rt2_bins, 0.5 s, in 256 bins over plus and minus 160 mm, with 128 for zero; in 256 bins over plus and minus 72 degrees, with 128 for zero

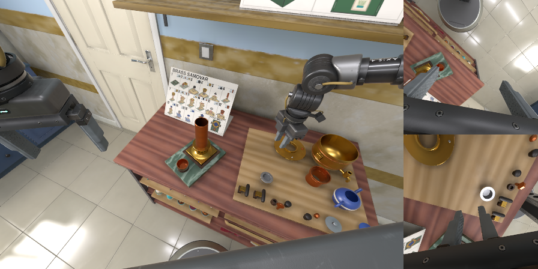R 468 -373 1032, -4 0 -100, -100 -6 4, 27. L 325 208 1302, 0 0 -100, 0 100 0, 110. Camera 126 -10 1537, 64 -9 -77, -13 -99 0

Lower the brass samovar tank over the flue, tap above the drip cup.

0 110 35 111 128 129 147 191 128 128 128 128 128 128 0
